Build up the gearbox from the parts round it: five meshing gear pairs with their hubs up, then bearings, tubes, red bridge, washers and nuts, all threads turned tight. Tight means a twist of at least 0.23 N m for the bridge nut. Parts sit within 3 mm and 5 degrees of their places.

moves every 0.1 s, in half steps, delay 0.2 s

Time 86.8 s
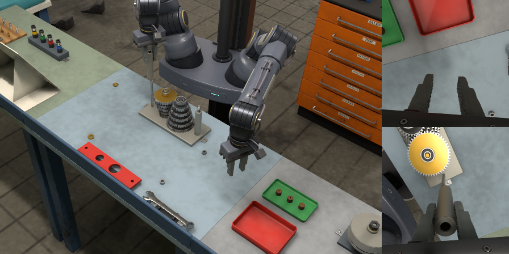C542 R470751613500600500413500451024e462665687 L545771495500600500413500451032e577696565

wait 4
R498500502
hold
hold
hold
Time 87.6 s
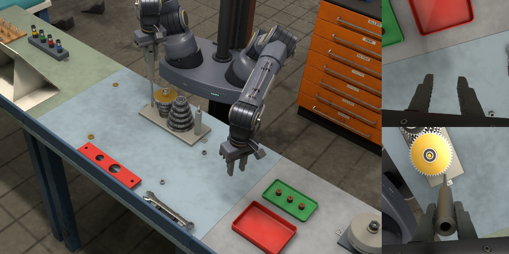C542 R471751613500600500413500451024e462665687 L545771495500600500413500451032e577696565

R500514502
R500534504
R500556504500500498500
R500570502
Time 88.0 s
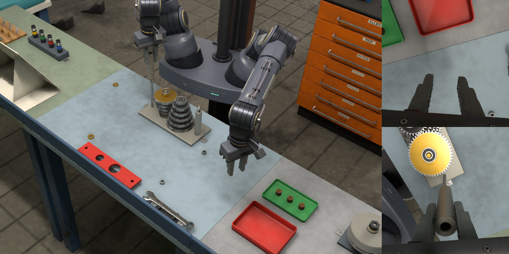C542 R471754614500600500413500451024e462665686 L545771495500600500413500451032e577696565

R500576502
R500576502
R502578502
R500574502
